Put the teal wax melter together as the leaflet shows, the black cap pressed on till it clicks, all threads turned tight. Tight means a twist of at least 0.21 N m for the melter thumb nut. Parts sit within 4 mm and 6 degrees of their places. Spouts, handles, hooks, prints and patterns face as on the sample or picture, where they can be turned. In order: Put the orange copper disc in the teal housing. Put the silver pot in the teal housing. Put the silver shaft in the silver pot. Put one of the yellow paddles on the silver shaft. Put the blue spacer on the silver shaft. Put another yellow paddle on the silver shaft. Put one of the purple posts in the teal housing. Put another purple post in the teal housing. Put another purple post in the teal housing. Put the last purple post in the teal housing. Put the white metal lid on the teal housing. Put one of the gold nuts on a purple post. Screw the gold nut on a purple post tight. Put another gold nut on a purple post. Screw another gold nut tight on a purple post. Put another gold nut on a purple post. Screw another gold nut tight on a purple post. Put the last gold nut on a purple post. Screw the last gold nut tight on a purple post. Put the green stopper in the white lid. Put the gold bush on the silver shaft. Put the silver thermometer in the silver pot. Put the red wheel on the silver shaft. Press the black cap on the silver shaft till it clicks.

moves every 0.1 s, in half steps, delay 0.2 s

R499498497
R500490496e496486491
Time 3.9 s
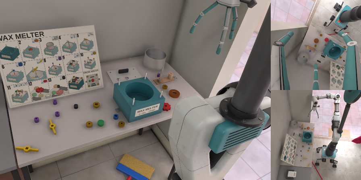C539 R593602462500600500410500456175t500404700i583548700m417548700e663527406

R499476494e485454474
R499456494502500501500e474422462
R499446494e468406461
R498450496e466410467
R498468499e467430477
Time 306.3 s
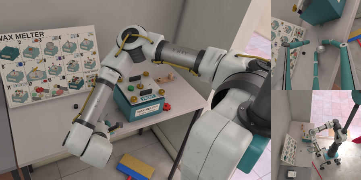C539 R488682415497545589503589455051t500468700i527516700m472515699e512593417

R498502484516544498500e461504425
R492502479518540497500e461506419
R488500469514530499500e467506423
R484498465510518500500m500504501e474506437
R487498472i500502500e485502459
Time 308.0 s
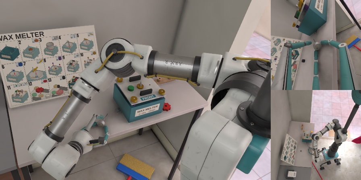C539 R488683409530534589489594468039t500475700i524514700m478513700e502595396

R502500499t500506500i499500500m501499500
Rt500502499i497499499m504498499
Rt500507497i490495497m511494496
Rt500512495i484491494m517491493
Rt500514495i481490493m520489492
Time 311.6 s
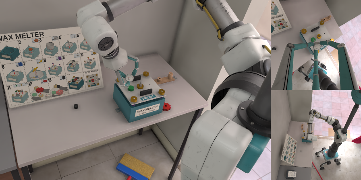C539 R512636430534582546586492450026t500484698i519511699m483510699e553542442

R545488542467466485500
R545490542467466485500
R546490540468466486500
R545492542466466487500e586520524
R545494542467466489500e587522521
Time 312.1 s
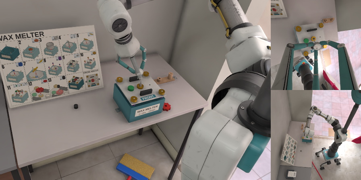C539 R521634439534588534593472477026t500484698i519511699m483510699e571545450

R545496542466464490500e582526517
R546500540467464492500e581532516
R544506540467464492500e574532513
R541516537468464493500e567532511
R533530528471468494500
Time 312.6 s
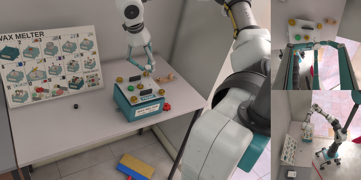C539 R530634447534592520593464508026t500484698i519511699m483510699e588549455

R522538521475474496500
R513530511483482497500
hold
R502504499
Rm521492493
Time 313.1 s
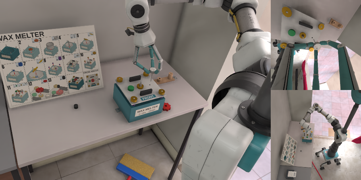C539 R536640452534593510588464532026t500484698i519511699m483510699e598556457

hold
hold
hold
R499502496500500503500
R499506496
R499508496
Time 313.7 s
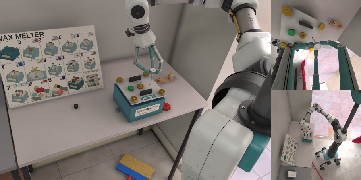C539 R536641452534593509587465534026t500485698i520511699m483511699e598556457

R499508496
R499508496500500503500
R500508497
R500510497t500510497i479492493
R500510497
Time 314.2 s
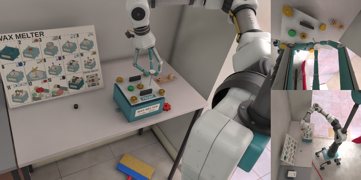C539 R536643452533594509588466534026t500485698i520511699m483511699e598557457

R499510496
R500510497
R500510497
R500510497
R500510497
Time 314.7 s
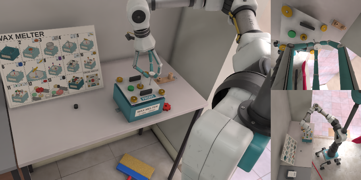C539 R536646452532594509588467534026t500485698i520511699m483511699e599558457

R500508497
hold
hold
hold
R499498496
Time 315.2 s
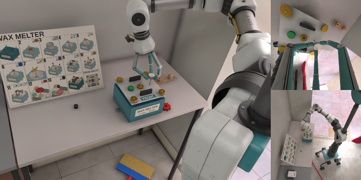C539 R536648452532594509588467534026t500485698i520511699m483511699e599559458

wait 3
R502506499496502501500
R501516502492502499500
R502524506486502501500t500509498i478493493
R501528509481502501500
R502528506480502502500
R501524504482502503500
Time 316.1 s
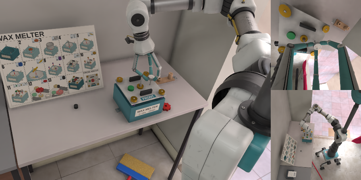C539 R536650452532595505588468535026t500485699i520512699m483511699e599561458

R501520502485502503500
R500516500488500501500
R500512497493500500500
R500508497t500507498i484494495m516494495
Rt500502500i494498499m505498499
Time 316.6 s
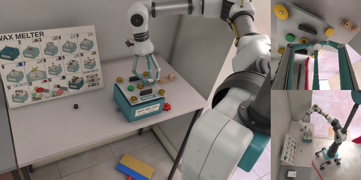C539 R536656453531595492589474537026t500485699i519512699m483511700e600566459

R503498498t500499500i501500500m499500500
R504496499t500498500i501500500m499500500
R504494499t500497500i501501500m499501500
R504494499t500497500i501501499m499501499
Rt500496500i503502500m497502500
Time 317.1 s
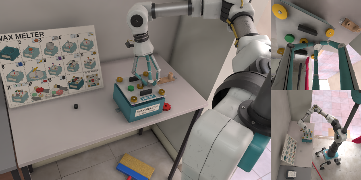C539 R536657453531595491589475538030t500483699i521513700m481511700e601566459

Rt500497500i502501500m498501500
Ri501500500
Rt500499500i498499500
Rt500498500
Rt500497500i498499500
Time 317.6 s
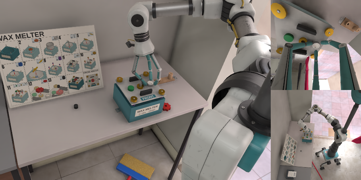C539 R537656453531595491589475538037t500478699i523514699m478513700e601566459

hold
R500492497500502500500
R499474496504510502500
R504456495508518504500t500496501i503501500m497501500e525482494
R516450491512528506500t500491501i508504500m492504500
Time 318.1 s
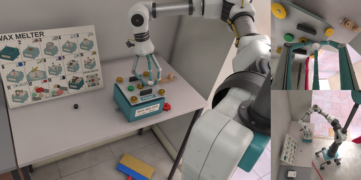C539 R537656453531595491589475537037t500475699i521513699m478513700e601566459

R532456489513536508500t500489500i510505500m490505500
R548474488514542509500
R560488484514544509500
R566498482514544509500
R566506482513542508500
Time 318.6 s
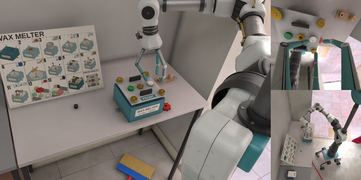C539 R542648452524597493596477514059t500464699i531518699m469518700e611564457

R564512483511542509500
R562522483511544509500
R557532483510544510500
R548540485510544510500
R538550487510544510500
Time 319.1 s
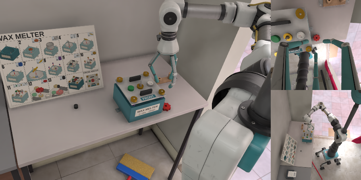C539 R553650449516599495598484485060t500463699i531518699m468518700e630571452

R527556490508544511500
R520562493507544510500
R513564493505544511500
R506564495505544511500
R505566496505540511500
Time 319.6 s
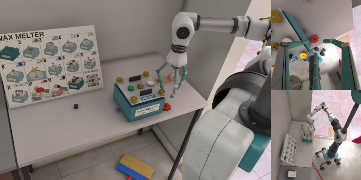C539 R561663447506600498587494451060t500463699i531518699m468518700e644579445

R503566498504528509500
R500564497
R500544497
hold
hold
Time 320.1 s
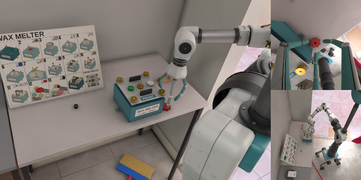C539 R561677447500600500575500433060t500463699i531518699m468518700e648583443

hold
R499500496
R498512497
R496526495
R498534497500498500500
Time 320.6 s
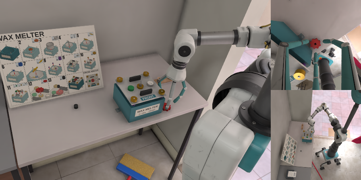C539 R561679447500600500575500433060t500463699i531518699m468518700e647583443

R498532497
R498520497
hold
hold
Rt500502500i498499500m503498500
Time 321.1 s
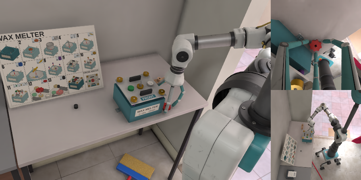C539 R561684447500600500575500434060t500463699i531518699m468518700e645583445

Rt500505500i496498500m505497500
hold
Rt500505500i496497500m505497500
Rt500505500i496497500m505497500
Rt500505500i496497500m505497500
Rt500505500i496498500m505497500
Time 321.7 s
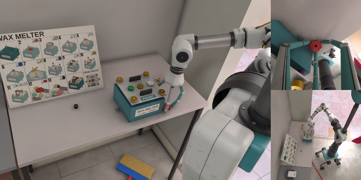C539 R561685447500600500575500434050t500469699i527516699m473515700e645583445

Rt500503499i496498499m505497498
Rt500506498i490495497m510494496
Rt500510497i485492496m515491495
Rt500511497i487493496
hold
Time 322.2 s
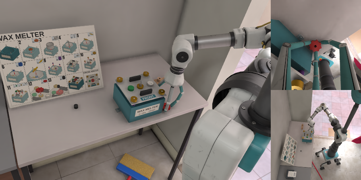C539 R561685447499600500575500434042t500472699i524514699m477513699e645583445

hold
Rm513491496
R499498498
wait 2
R500498497
hold
R503482498
R506454501
R507420503
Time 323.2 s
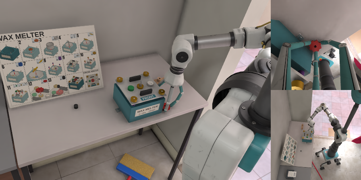C539 R561685447500600500575500434040t500473699i523513699m478513699e645583445

R508390501
R503376500500502497500
R496374498499506498500
R489392498499518498500i489493497m513490496
R485418496500530500500
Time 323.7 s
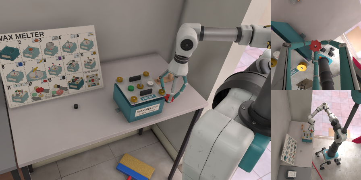C539 R562669448499600500575501434040t500473699i523513699m478513699e650583441

R478442496500540500500
R472458495500546500500
R466466495500548500500
R462472495502550499500
R458476496500550500500
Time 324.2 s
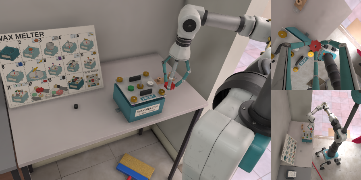C539 R558653448500600500560500420040t500473699i523513699m478513699e647580443

R455482496500550500500
R455486496500548500500
R454488494500548500500e460480519
R454490494500548500500e458474518
R454490494500548500500e461478518
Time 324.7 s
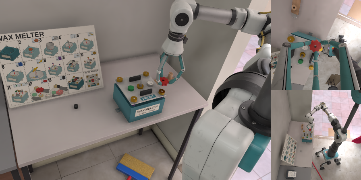C539 R550649448500600500528500404040t500473699i523513699m478513699e638576448

R455490496500550500500m512489496
R455492496500550500500
R455492496500550500500
R452492495501548502500
R454492494501548502500
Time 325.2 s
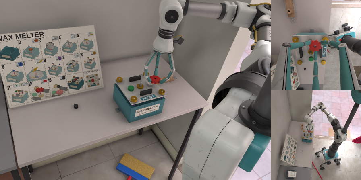C539 R540647447500600500493500400040t500473699i523513699m477512699e628572453

R454494494501548502500
R455500496500546500500
R458510496500540500500
R466514497500528500500e470490507
Re482496503
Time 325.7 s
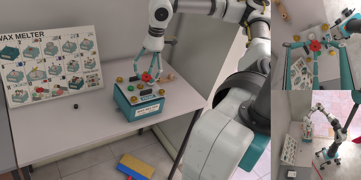C539 R531646447500600500459500409040t500473699i523513699m477512699e619569456

R492502496
hold
hold
hold
R501500494
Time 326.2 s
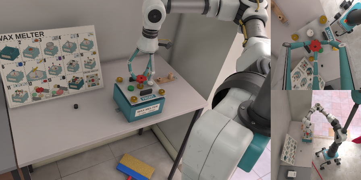C539 R526648447500600500448500414040t500473699i523513699m477512699e614568457

R501502492
R501506492500498500500
R500508493
R501510494
R500512497
R500512497
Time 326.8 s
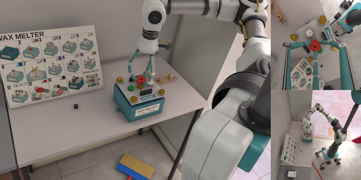C539 R526649446500600500449500414040t500473699i523513699m477512699e614568457

R500512497
R500510497
R500510497i490492497m513491496
R500508497
hold
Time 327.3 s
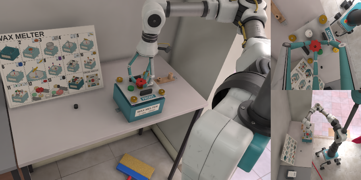C539 R527652446500600500449500414040t500473699i523513699m477512699e614569457

hold
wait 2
R499504496
R499510496t500507498i492495497m510493497
Rt500502499i497498499m503497499
R500504497t500499500i501500500m499500500
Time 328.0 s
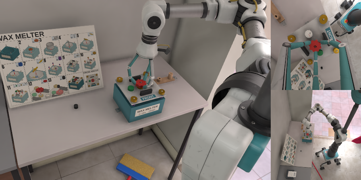C539 R527654446500600500449500414040t500473699i523512699m477512699e614570457

Rt500499500i501501500m499501500
Rt500499500i502501500m498501500
Rt500498500i502501500m498501500
Rt500496500i504502500m496502500
Rt500497500
Rt500499500i504502500
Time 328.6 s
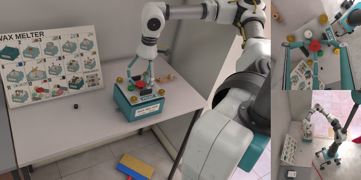C539 R527655446500600500449500414045t500470699i525513699m475514699e614570457

Ri504502501m499501500
Ri504503501
hold
Ri505503501
hold
Ri506504501
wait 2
R491472494500494500500i507504501
R477448492500486500500t500501501i501502501m502499500
R441444486500476500500t500507501i493497501m507496500
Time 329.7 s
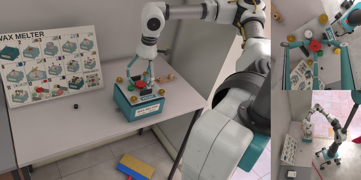C539 R526655446500600500449500414051t500468699i527514699m471516699e614570457

R406460482502468499500t500511501i489495500m510495500e405466509
R376486476502462499500t500501500i499499500m501500500
R365506474502460499500t500506498i493496498m507496498
R364524472501460502500t500503500i497498500m502499500
R368538474500460503500t500502500i497499500m502499500
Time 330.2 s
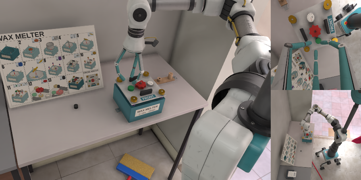C539 R514648444501600500464500407037t500476700i522513700m479512699e600565459

R374552475500460503500t500505499i493496498m506496499
R376562476500460503500t500501500i499499500m501500500
R382570477501460502500t500504499i495497499m505497499
R384576476501460502500t500498501i503502501m497502501
R388578478501460502500
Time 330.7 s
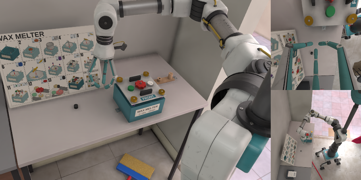C539 R486656439501600499493499400023t500481698i515509698m485509698e571568457

R393580478501460502500i503502501
R413574482502466503500
R435564485502474503500
R463542490502484503500
R484520495501492502500
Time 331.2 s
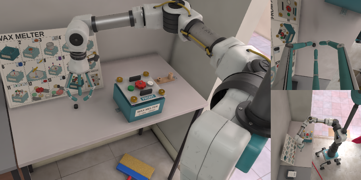C539 R462674435501600500523500403029t500479699i518511699m482511699e548578450

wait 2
R500498497
hold
R500506497
R502520496e498508497
R502530496
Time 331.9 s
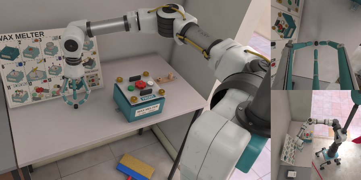C539 R458678434500600500528500404029t500479699i518511699m482511699e543582447

R501532494
R501526494
hold
hold
hold
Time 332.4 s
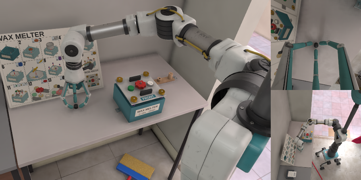C539 R458684434500600500528500404029t500479699i518511699m482511699e543584447

Rt500505500i496498500m503498500
hold
R500498497t500505500i496498500m503498500
Rt500505500i496498500m503498500
Rt500505500i496498500m503498500
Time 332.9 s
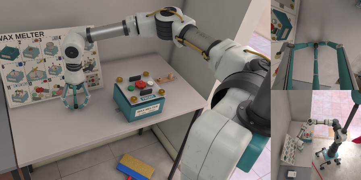C539 R459685434500600500528500404021t500484699i515509699m485509699e543584447

Rt500505500i496497500m503498500
R500498497t500501500i499499500m501499500
Rt500506498i492495497m508496497
Rt500511495i486491493m514492494
Rt500513494i483489492m517490493
Ri483490493
